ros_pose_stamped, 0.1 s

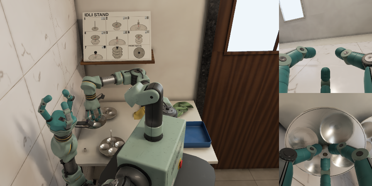R 502 -297 145, 1 0 -100, -72 69 -1, 15, tips 0 -16 145, 13 7 145, -14 8 145. L 262 162 610, -26 14 96, 4 -99 15, 40, tips 0 28 146, 24 -14 147, -24 -14 146. Base. Camera -175 584 959, 34 -79 -51, -92 -39 -2
right_pose: {position: {x: 0.5020, y: -0.2970, z: 0.1453}, orientation: {x: -0.393, y: 0.920, z: -0.002, w: 0.004}}
right_gripper: {position: 0.0148}
right_thumb: {thumb_x: 0.0000, thumb_y: -0.0156, thumb_z: 0.1455}
right_index: {index_x: 0.0128, index_y: 0.0066, index_z: 0.1451}
right_middle: {middle_x: -0.0142, middle_y: 0.0079, middle_z: 0.1454}
left_pose: {position: {x: 0.2618, y: 0.1620, z: 0.6098}, orientation: {x: 0.129, y: -0.072, z: -0.989, w: 0.029}}
left_gripper: {position: 0.0398}
left_thumb: {thumb_x: 0.0000, thumb_y: 0.0279, thumb_z: 0.1463}
left_index: {index_x: 0.0242, index_y: -0.0140, index_z: 0.1465}
left_middle: {middle_x: -0.0242, middle_y: -0.0139, middle_z: 0.1464}
base: {forward: 0.0000, left: 0.0000, turn_left: 0.000}

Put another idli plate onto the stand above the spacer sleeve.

right_pose: {position: {x: 0.4738, y: -0.2769, z: 0.1880}, orientation: {x: -0.313, y: 0.950, z: 0.001, w: 0.000}}
right_gripper: {position: 0.0005}
right_thumb: {thumb_x: 0.0000, thumb_y: -0.0010, thumb_z: 0.1378}
right_index: {index_x: -0.0048, index_y: -0.0015, index_z: 0.1344}
right_middle: {middle_x: 0.0041, middle_y: -0.0046, middle_z: 0.1327}
left_pose: {position: {x: 0.2616, y: 0.1619, z: 0.6098}, orientation: {x: 0.129, y: -0.072, z: -0.989, w: 0.029}}
left_gripper: {position: 0.0403}
left_thumb: {thumb_x: 0.0000, thumb_y: 0.0282, thumb_z: 0.1471}
left_index: {index_x: 0.0237, index_y: -0.0139, index_z: 0.1465}
left_middle: {middle_x: -0.0244, middle_y: -0.0141, middle_z: 0.1465}
